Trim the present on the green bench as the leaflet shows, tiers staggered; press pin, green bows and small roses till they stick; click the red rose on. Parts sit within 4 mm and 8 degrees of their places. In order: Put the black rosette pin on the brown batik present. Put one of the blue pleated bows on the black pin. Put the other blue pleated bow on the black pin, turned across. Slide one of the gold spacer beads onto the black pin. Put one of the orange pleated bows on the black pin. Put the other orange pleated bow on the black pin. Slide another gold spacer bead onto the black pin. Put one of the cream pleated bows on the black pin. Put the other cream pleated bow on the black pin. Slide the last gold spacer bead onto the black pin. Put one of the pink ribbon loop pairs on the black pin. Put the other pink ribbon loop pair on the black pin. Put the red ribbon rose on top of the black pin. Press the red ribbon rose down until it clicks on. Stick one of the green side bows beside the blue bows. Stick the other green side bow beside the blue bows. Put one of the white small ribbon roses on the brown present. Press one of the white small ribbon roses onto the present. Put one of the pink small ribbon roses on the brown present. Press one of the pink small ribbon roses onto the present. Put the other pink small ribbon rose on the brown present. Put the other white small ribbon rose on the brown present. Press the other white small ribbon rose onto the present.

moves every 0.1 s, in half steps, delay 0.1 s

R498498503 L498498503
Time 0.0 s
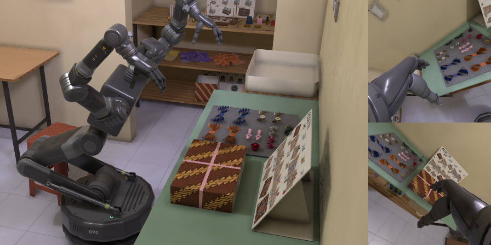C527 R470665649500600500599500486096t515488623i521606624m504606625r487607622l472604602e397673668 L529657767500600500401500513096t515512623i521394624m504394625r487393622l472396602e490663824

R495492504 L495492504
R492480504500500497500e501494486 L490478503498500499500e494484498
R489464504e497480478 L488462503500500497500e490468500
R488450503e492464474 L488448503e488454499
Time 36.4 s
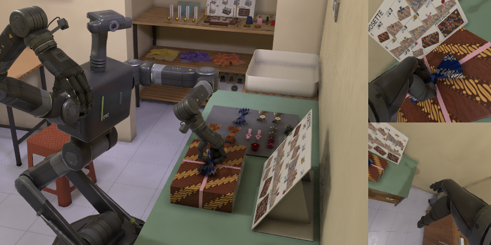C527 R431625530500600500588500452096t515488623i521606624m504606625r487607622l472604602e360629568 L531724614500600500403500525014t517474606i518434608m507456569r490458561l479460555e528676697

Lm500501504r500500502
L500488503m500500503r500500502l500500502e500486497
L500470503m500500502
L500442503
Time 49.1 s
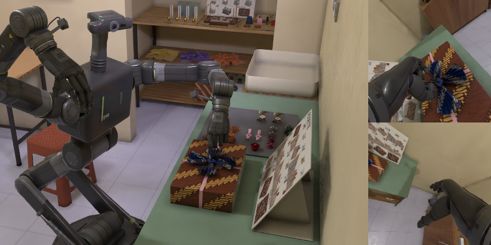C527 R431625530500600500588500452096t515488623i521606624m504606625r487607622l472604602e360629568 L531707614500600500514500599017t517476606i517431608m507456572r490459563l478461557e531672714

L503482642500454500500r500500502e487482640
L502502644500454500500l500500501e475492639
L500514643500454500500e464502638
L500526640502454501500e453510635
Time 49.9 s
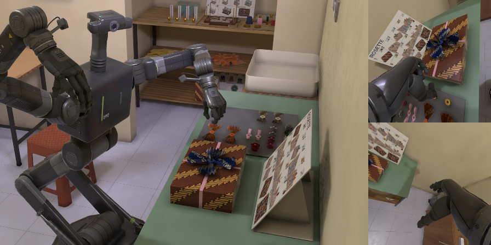C527 R431625530500600500588500452096t515488623i521606624m504606625r487607622l472604602e360629568 L532709666500600500453500588016t517475606i517431608m507456574r490460566l478461560e518672766

L499600554500456500500
L500590527500464500500
L500570510
L502542504
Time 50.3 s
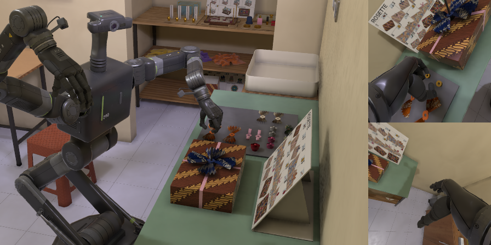C527 R431625530500600500588500452096t515488623i521606624m504606625r487607622l472604602e360629568 L532729678500600499430500571016t517475606i517431608m507456574r490460566l478461560e511679775

L502518501
hold
L500500500
hold
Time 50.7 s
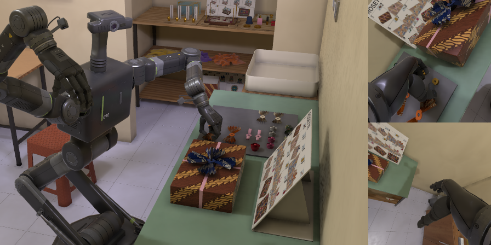C527 R431625530500600500588500452096t515488623i521606624m504606625r487607622l472604602e360629568 L532734679500600499428500569016t517475606i517431608m507456574r490460566l478461560e511681775

hold
L502508504
L502518507
L504530505
L502534501
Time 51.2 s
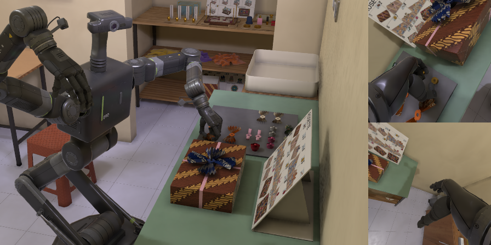C527 R431625530500600500588500452096t515488623i521606624m504606625r487607622l472604602e360629568 L532737679500600500428500569016t517475606i517431608m507456574r490460566l478461560e511681776

L500534500
L499530502e502500497
L500520500e502500497
L502512501
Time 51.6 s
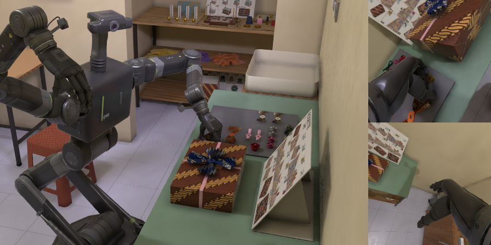C527 R431625530500600500588500452096t515488623i521606624m504606625r487607622l472604602e360629568 L532743679500600500428500569016t517475606i517431608m507456574r490460566l478461560e511683775

hold
hold
L499502502
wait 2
Lt500495500i500504501
hold
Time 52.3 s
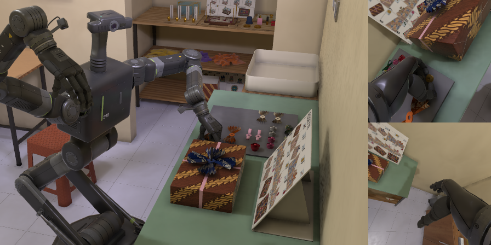C527 R431625530500600500588500452096t515488623i521606624m504606625r487607622l472604602e360629568 L532744679500600499428500569016t517474606i517431607m507456574r490460566l478461560e512683775

Li500504500
Li500505500
hold
Lt500502500i500500501
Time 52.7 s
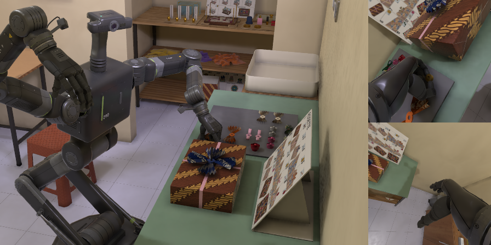C527 R431625530500600500588500452096t515488623i521606624m504606625r487607622l472604602e360629568 L532744679500600499428500569009t517470606i518436607m507456574r490460566l478461560e512683775

Lt500500499i500501499r500500499l501500499
Lt501497499i501503499m500500497r500500497l501500497
Lt501497499
Lt501496499i501504499m500500497r500500497l501500497
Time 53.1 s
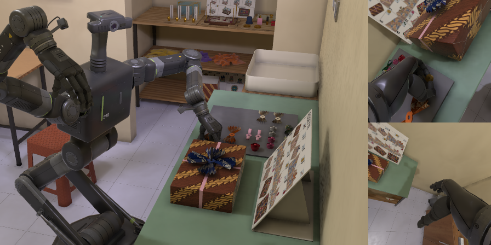C527 R431625530500600500588500452096t515488623i521606624m504606625r487607622l472604602e360629568 L532744679500600499428500569008t517470606i518437607m507456572r490460564l479461558e511683775

L502492501i500504499m500500497r500500497l501500497
L500480500m500500497r500500497
L501458498t500496499i500505499m500500497r500500497l500500498
L500440497500502500500m500500497r500500497l500500498
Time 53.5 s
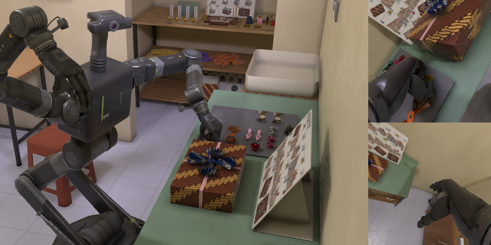C527 R431625530500600500588500452096t515488623i521606624m504606625r487607622l472604602e360629568 L532742679500600499428500569007t518469606i518438607m507456568r490460561l480461555e511683775

L500420493500504500500i501505498m500500497
L500406483502506501500
L500396470500508500500m500500497r499499498l500499499
L501400458500510500500e529460462
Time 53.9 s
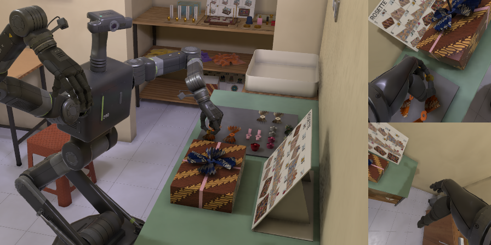C527 R431625530500600500588500452096t515488623i521606624m504606625r487607622l472604602e360629568 L532726677500600500430500571007t518469606i518438608m507456565r491460558l479461553e512679775

L501406446500510500500
L502412431502510501500m500499499r500499499l500499499
L499426419502510501500
L499438409500510500500
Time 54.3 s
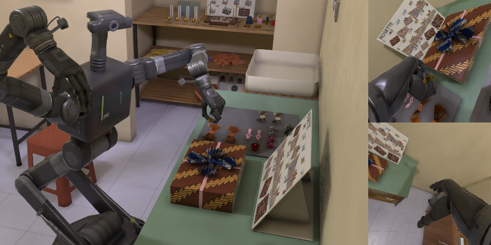C527 R431625530500600500588500452096t515488623i521606624m504606625r487607622l472604602e360629568 L532708665499600500435499576007t518469606i518438608m507455563r490459557l478459551e519671765

L499450402498508499500r500498499l500499500
L500460397498508499500
L498470396500508500500e527474395
L498478393500510500500e518472396
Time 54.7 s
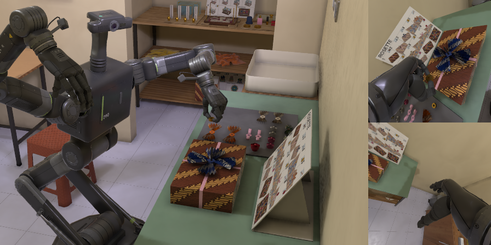C527 R431625530500600500588500452096t515488623i521606624m504606625r487607622l472604602e360629568 L532699645500600500440500580008t518469606i518438608m507455562r490457556l478458551e527665745

L498484393498510499500
L498490393498510499500
L498502403498508499500
L500512417498508499500
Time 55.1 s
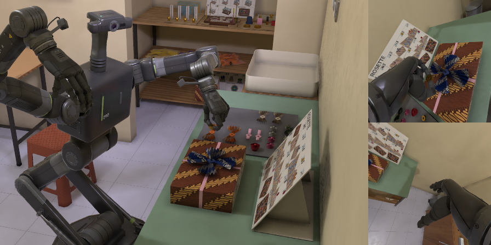C527 R431625530500600500588500452096t515488623i521606624m504606625r487607622l472604602e360629568 L531696623499600501445499584008t518469606i518438608m507455562r490457556l478458551e530661724

L501522446
L501528476
L500526497
L498514503
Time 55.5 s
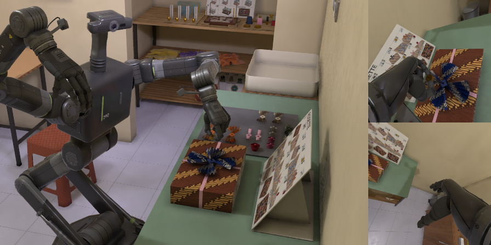C527 R431625530500600500588500452096t515488623i521606624m504606625r487607622l472604602e360629568 L532701613500600501448499585008t518469606i518438608m507455562r490457556l478458551e530663712

hold
hold
hold
L502508501
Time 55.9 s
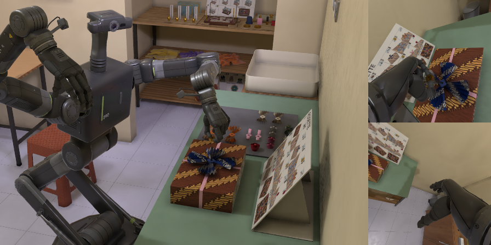C527 R431625530500600500588500452096t515488623i521606624m504606625r487607622l472604602e360629568 L531702613500600500448500585008t518469606i518438608m507455562r490457556l478458551e530664712

L502518501t500497498i501504498m500500501r500500501
L500526503t499498499m500500502l501500501
L499526502i500503499m500501503r500501502l501501502e502508501
L500528503r500501502e502508501
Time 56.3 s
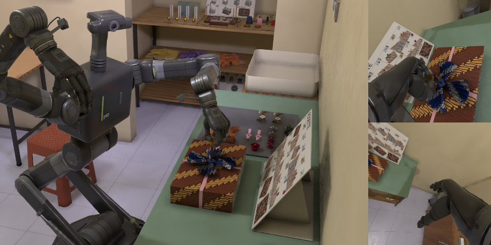C527 R431625530500600500588500452096t515488623i521606624m504606625r487607622l472604602e360629568 L531706613500600500448500585008t517469606i518438608m507455564r490457557l478458552e530666712

L500528503t500499499m500501502r500501502l500501502
L498532503m500500502r500501502
L498540503m500500502
L500542503l501500501
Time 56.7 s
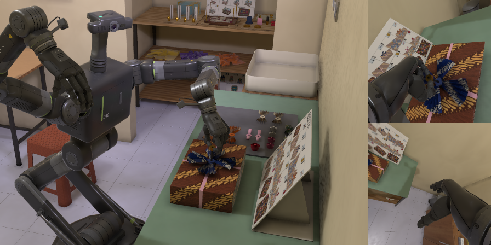C527 R431625530500600500588500452096t515488623i521606624m504606625r487607622l472604602e361629568 L531713613500600500448500585007t517469606i518438608m507456567r490459560l478460554e531668713

L500542503m500500501r500500501
L500536503m500500501
L500532503
L499522502
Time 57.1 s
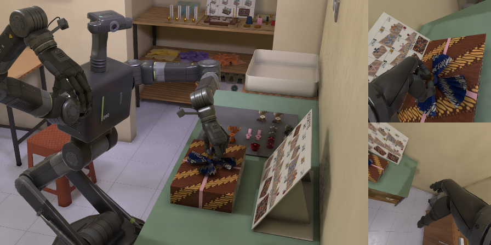C527 R431625530500600500588500452096t515488623i521606624m504606625r487607622l472604602e361629568 L532721613500600500448500585007t517469606i518438608m507456568r490459561l479460555e531673713

L498514503
hold
hold
hold
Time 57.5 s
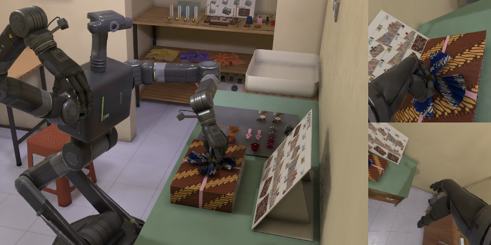C527 R431625530500600500588500452096t515488623i521606624m504606625r487607622l472604602e361629568 L531723613500600500448500585007t517469606i518438608m507456568r490459561l479460555e531675713

L500500503t500500499i500501500
Lt500500501i500501500
Lt500501500i500499500
Lt500502500i500498500
Lt500503500i500497500
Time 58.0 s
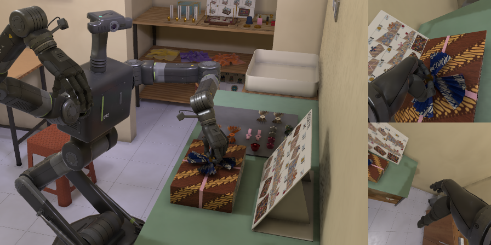C527 R431625530500600500588500452096t515488623i521606624m504606625r487607622l472604602e361629568 L532723613500600500448500585008t517470607i518437608m507456568r490459561l479460555e531675713

Lt500504501i500497500
Lt499506501i499495500m500500502r500500502l500500502
Lt499507501m500500504l500501503
Lt500504500m500500504r500500502
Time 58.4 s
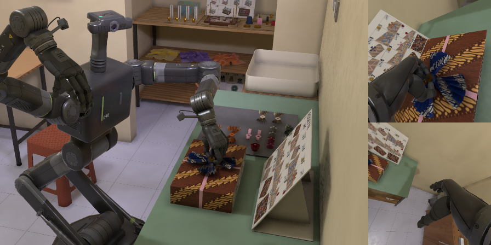C527 R431625530500600500588500452096t515488623i521606624m504606625r487607622l472604602e361629568 L532724613500600500448500585014t517474606i518433608m507456569r490459561l479460555e531675713

Lt501500500m500500503r500500502l500501502
L499486502m500500502l500500502
L499466502r500500502e498478499
L499436502500496500500l500500501e497462498
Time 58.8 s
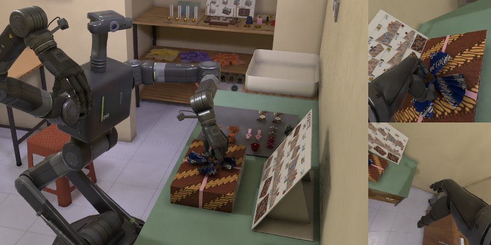C527 R431625530500600500588500452096t515488623i521606624m504606625r487607622l472604602e361629568 L532723613500600500448500585018t517477607i517431608m507456573r490459564l479461558e531675713

L500410503500490500500r500501501e495448494
L500404527500482500500r500501501e495446514
L503418570500476500500
L506444612500474500500
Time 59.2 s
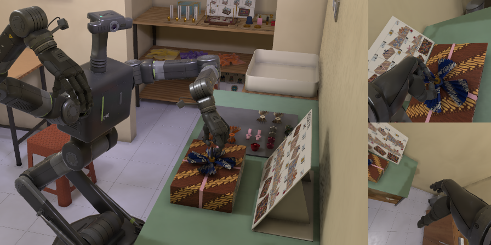C527 R431625530500600500588500452096t515488623i521606624m504606625r487607622l472604602e361629568 L532709614500600500443500582018t517476607i517431608m507456574r490460566l478461559e530666713

L508474636500474500500
L508492646500474500500
L508502646502474501500e478502626
R499498502 L506506642502474501500
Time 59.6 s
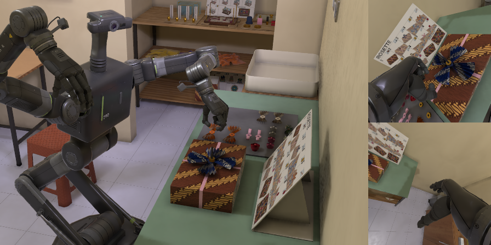C527 R431625530500600500588500452096t515488623i521606624m504606625r487607622l472604602e360629568 L533701639500600500429500570018t517476607i517431608m507456574r490460566l478461559e529664734

L506510642502474501500
L507516643502474501500
L507522643502474501500
L507532640502474501500
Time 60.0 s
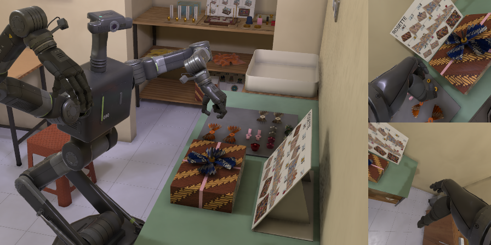C527 R431625530500600500588500452096t515488623i521606624m504606625r487607622l472604602e361629568 L535703666500600500417500556018t517476607i517431608m507456574r490460566l478461559e522667759

L506542638502474501500
L506556628500474500500
L506576618502474501500
L504588591502476501500
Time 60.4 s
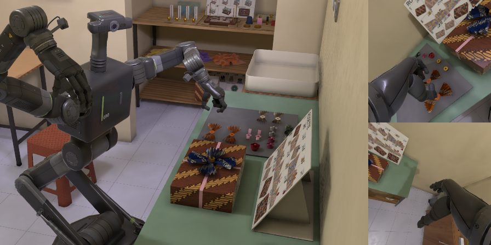C527 R431625530500600500588500452096t515488623i521606624m504606625r487607622l472604602e361629568 L536711694500600500408500540018t517476607i517431608m507456574r490460566l478461559e505674782

L503594562502474501500
L502584534500480500500
L502566514
L502540504
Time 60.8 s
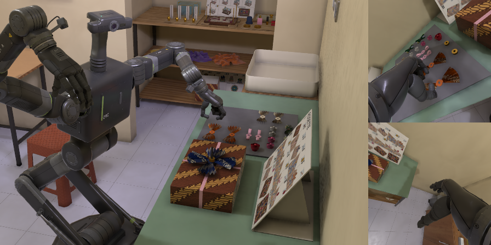C527 R430625530500600500588500452096t515488623i521606624m504606625r487607622l472604602e361629568 L537729707499600500403499525018t517476607i517431608m507456574r490460566l478461559e493678791

L500518500
L500504500
hold
hold
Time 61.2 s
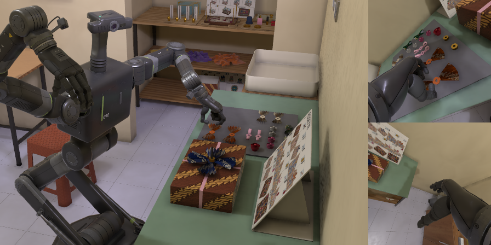C527 R431625530500600500588500452096t515488623i521606624m504606625r487607622l472604602e361629568 L537734708500600500403500524018t517476607i517431608m507456574r490460566l478461559e493679791

hold
L503500500
L504500498
hold
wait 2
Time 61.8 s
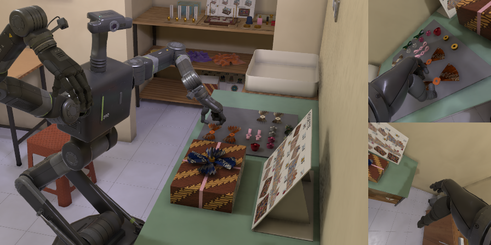C527 R431625530500600500588500452096t515488623i521606624m504606625r487607622l472604602e361629568 L537734708500600500403500524018t517476607i517431608m507456574r490460566l478461559e494679791

L500514500
L502530501
L502542501
L500542500
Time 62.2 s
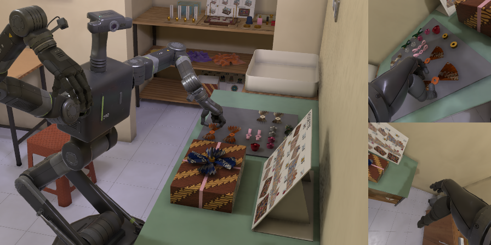C527 R431625530500600500588500452096t515488623i521606624m504606625r487607622l472604602e361629568 L537738708500600500403500524018t517476607i517431608m507456574r490460566l478461559e494679790

L500536500
L500524500
hold
hold
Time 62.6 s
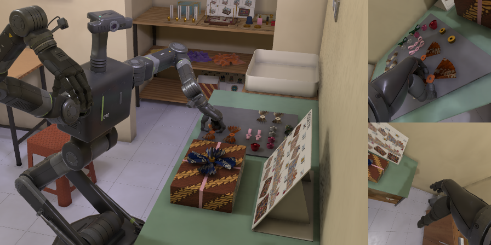C527 R431625530500600500588500452096t515488623i521606624m504606625r487607622l472604602e361629568 L537744708500600500403500524018t517476607i517431607m507456574r490460566l478461559e495680790

L500502500
hold
Lt499499500
Lt500495500i500504501
hold
Li501505501
Lt500498500i500505501
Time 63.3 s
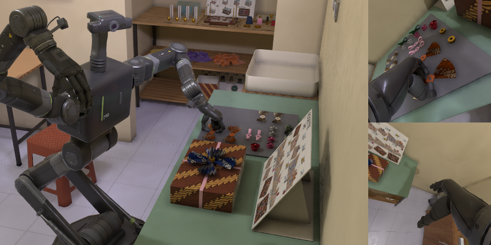C527 R431625530500600500588500452096t515488623i521606624m504606625r487607622l472604602e361629568 L537744708500600500403500524012t517472607i517434607m507456574r490460566l478461559e495680790

Lt500498500
Lt500502500i500501500
Lt500499498i500502498m500500499r500500499l501500499
Lt500498498i500503498m500500497r500500497l501500497
Lt501496499i501504499
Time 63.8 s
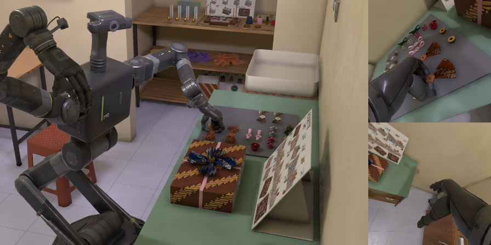C527 R431625530500600500588500452096t515488623i521606624m504606625r487607622l472604602e361629568 L537744708500600500403500524011t517472606i518437607m507456574r490460566l479461559e495680790

Lm500500497r500500497l500500497
L500494500t500497499m500500497r500500497l500500498
L500480500m500500497l500500498
L501460498500504500500m500500497r500499498l500499498
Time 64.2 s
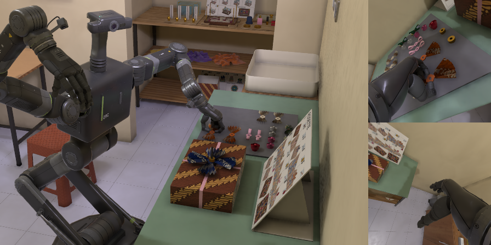C527 R430625530500600500588500452096t515488623i521606624m504606625r487607622l472604602e361629568 L537744708500600500403500524010t517471606i518436607m507456570r491460562l479461556e495680790

L501442496500510500500t500499499i500503499m500500497
L502434491500520500500m500500499r499499499
L500434487500532500500m500500501
L500436483500538500500l500500501
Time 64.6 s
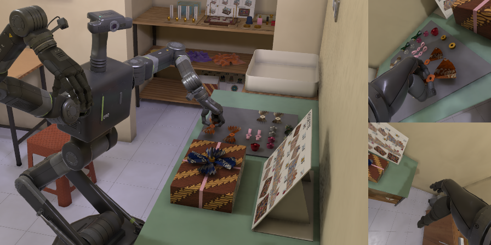C527 R431625530500600500588500452096t515488623i521606624m504606625r487607622l472604602e361629568 L537734707500600500405500530010t518471606i518436608m507456566r490459560l479460554e493679791

L500438477500538500500
L500440470500538500500
L501442466500540500500
L499446462500540500500
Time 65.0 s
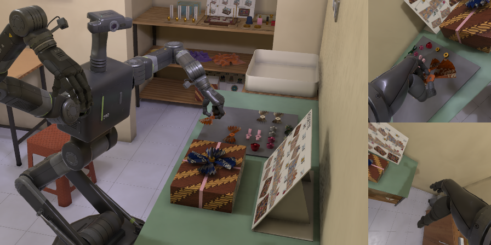C527 R431625530500600500588500452096t515488623i521606624m504606625r487607622l472604602e361629568 L537722703500600500416500554010t518471606i518436608m507456568r490459560l478460554e492678791

L498452456500540500500
L498456453499540502500e538486473
Re497498500 L499460449499538502500e538480469
L498462446500538500500
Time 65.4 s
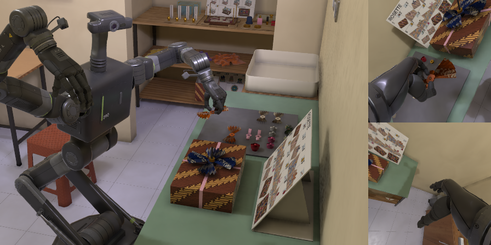C527 R431625530500600500588500452096t515488623i521606624m504606625r487607622l472604602e360629568 L536712694500600501434499575010t518471606i518436608m507456568r490459560l478460554e499676787

L497468445500538500500
L498468443500540500500
L499472442497540500500
L497476440499540502500
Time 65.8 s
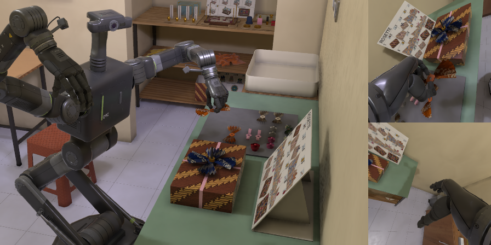C527 R431625530500600500588500452096t515488623i521606624m504606625r487607622l472604602e360629568 L536705683500600501456499590010t518471606i518436608m507456568r490459560l478460554e507673779

L497478438500538500500
L495480436500538500500e542482444
L495482436498538499500i501504498
L497484438498540499500i501503498
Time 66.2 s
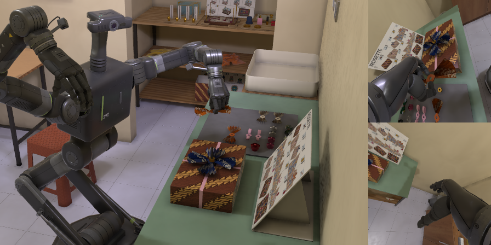C527 R431625530500600500588500452096t515488623i521606624m504606625r487607622l472604602e360629568 L535701671500600501482499598010t518471606i518436608m507456568r490459560l478460554e516670768

L497486438500540500500i501504498
L497488438499538502500t500498499m500500499l501500499
L495488436499538502500m500500498r500499499
L494490438498538499500t500497499i501505498m500500497r500499498l500499498
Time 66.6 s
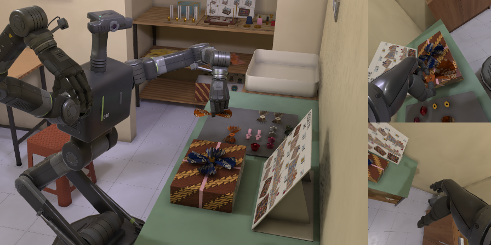C527 R431625530500600500588500452096t515488623i521606624m504606625r487607622l472604602e360629568 L534698658500600500510500600010t518471607i518437608m507456567r490459560l478460554e524668755

L494492438498538499500t500497498r500499498
L497492438500538500500m500499498r500499498l500499498e521494418
L495492436500540500500m500499498r500499498e518492413
L495494436500540500500
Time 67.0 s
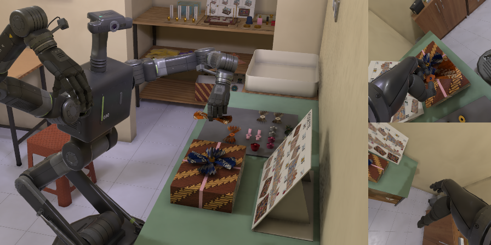C527 R431625530500600500588500452096t515488623i521606624m504606625r487607622l472604602e360629568 L533697645500600500536500593010t518471607i518437608m507456564r490458557l478459552e529668739

L495496436498540499500
L497498438498538499500
L497496438498538499500
L494498438500538500500
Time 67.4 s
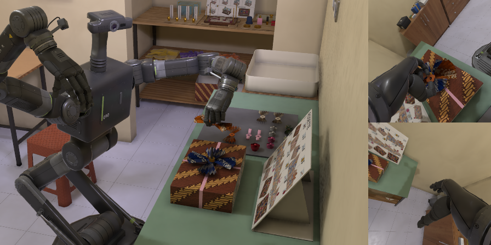C527 R431625530500600500588500452096t515488623i521606624m504606625r487607622l472604602e360629568 L533696632500600500560500580010t518471607i518437608m507455563r490457556l478458551e531668721

L494498438500540500500
L494504438500538500500
L496510439500534500500
L497520455498526499500
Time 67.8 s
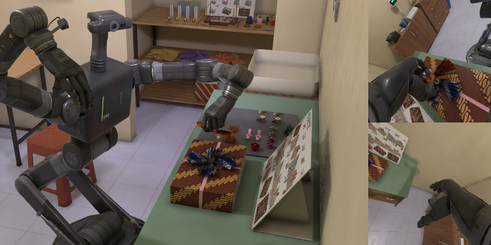C527 R431625530500600500588500452096t515488623i521606624m504606625r487607622l472604602e360629568 L532696619499600500579500561010t518471607i518437608m507455563r490457556l478458551e528668700

L498528476e487504460
L501526496t500498499i500504498m500500501r500500501
Lt500500499i500503499m500501502r500501502l501501501
L499502504m500501503l501501502
